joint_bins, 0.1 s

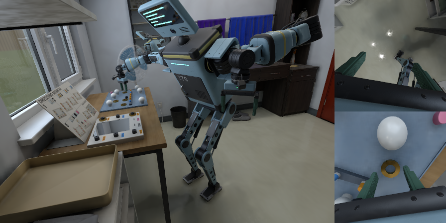R joints 114 97 -102 61 -81 75 -50, 268 -794 41, -3 -1 -100, 21 -98 1, 59. L joints 83 124 -56 141 -76 76 -134, 237 460 172, -1 1 -100, 41 -91 -1, 110. Torso joints 362. Base. Camera 840 856 474, -50 -78 -39, -82 57 -9

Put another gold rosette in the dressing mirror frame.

126 126 125 126 131 124 127 138 128 128 128 128 128 128 128 255 128 128 128 128
